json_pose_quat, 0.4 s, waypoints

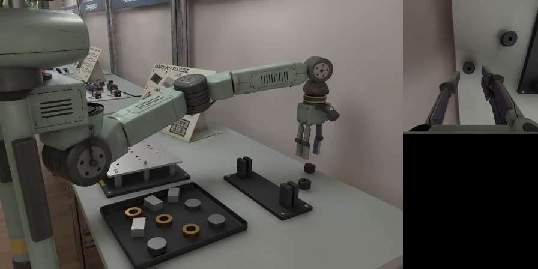R 872 -156 936, 1 0 -100, -98 18 -1, 46. Base. Camera 9 -705 1305, 59 74 -31, 78 -63 0
{"arm": {"position": [0.872, -0.156, 0.936], "rotation": [0.002, -0.642, 0.767, -0.002], "gripper": 0.046}, "base": [0.000, 0.000, 0.000]}

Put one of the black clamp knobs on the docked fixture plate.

{"arm": {"position": [0.877, -0.160, 0.886], "rotation": [-0.002, -0.642, 0.767, -0.001]}}
